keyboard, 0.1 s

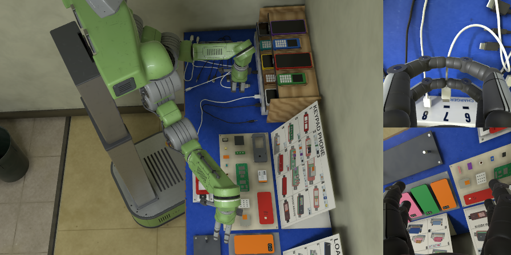R 26 1521 429, 0 100 0, 29 0 96, 126, tips 18 -74 147, 18 74 147, -18 74 147, -18 -74 147. L 94 1675 1075, -10 99 -5, -1 5 100, 0, tips 18 3 131, 18 -8 130, -18 -8 129, -18 7 129. Base. Camera 2527, -6 88 46, 100 6 0

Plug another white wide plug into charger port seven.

L> d8 f5 w1
